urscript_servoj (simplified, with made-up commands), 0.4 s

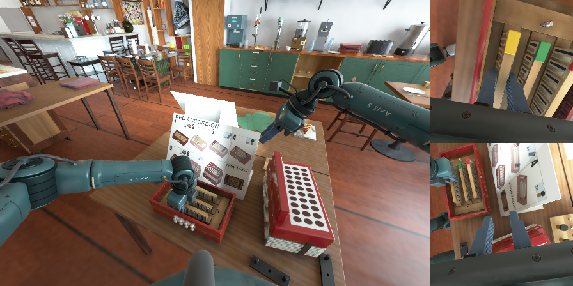R joints 82 55 -71 99 -83 75 -19, 518 -195 329, 23 44 -87, 88 -47 -1, 26. L joints 75 23 -102 92 -110 78 136, 445 85 84, 5 10 -99, 88 -47 0, 17. Torso joints 449. Base. Head -4 38. Camera 115 -6 629, 78 -6 -62, -7 -100 0
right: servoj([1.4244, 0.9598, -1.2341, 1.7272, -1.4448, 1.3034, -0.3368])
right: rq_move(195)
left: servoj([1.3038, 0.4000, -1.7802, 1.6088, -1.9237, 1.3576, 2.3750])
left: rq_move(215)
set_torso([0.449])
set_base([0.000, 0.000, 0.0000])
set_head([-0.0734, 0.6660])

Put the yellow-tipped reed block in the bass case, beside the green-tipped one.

left: servoj([1.2982, 0.3720, -1.7993, 1.5945, -1.9545, 1.3712, 2.4017])
left: rq_move(255)
set_base([0.000, 0.000, 0.0002])
